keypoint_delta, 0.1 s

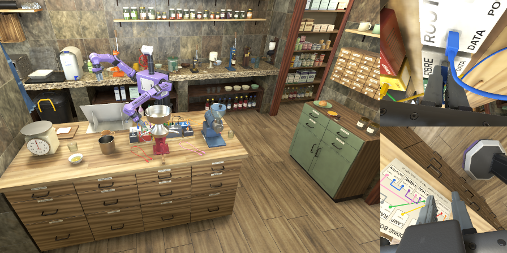R -872 743 2041, 6 100 -3, 39 0 92, 27. L -412 1040 1681, 53 84 12, -22 0 97, 11. Base. Camera 1128, 1 53 85, 100 -1 0

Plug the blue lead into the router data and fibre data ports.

R500500499 L501509500502500490497500511 B500500500
